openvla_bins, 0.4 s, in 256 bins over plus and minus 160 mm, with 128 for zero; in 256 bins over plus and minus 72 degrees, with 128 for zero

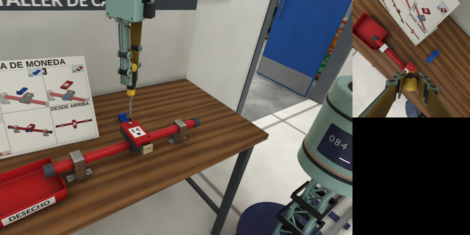R -138 -127 714, -13 83 55, 29 -50 82, 32. Base. Camera 1420, 12 -83 -55

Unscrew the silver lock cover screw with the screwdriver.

129 127 130 121 180 162 0 128 128 128
